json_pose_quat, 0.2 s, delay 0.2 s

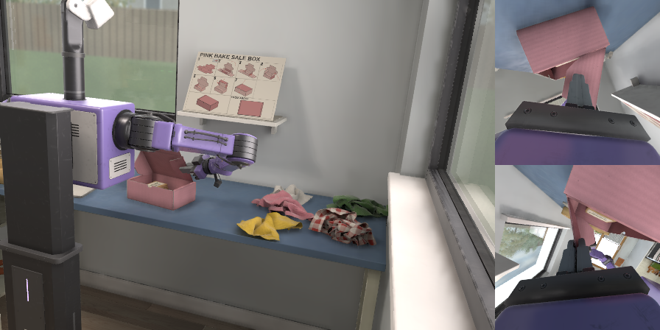R 509 -149 146, 23 94 -27, -83 4 -56, 7. L 492 77 131, 18 -86 -47, 84 -10 53, 0. Base. Camera -1034 -937 629, 92 31 -25, 33 -94 7
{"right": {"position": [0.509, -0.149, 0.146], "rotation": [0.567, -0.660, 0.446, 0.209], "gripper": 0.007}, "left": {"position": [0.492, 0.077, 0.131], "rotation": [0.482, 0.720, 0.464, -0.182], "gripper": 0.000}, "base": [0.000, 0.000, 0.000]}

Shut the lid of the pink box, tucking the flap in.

{"right": {"position": [0.507, -0.148, 0.144], "rotation": [0.575, -0.666, 0.433, 0.197], "gripper": 0.006}, "left": {"position": [0.507, 0.084, 0.229], "rotation": [0.317, 0.722, 0.581, -0.201]}}
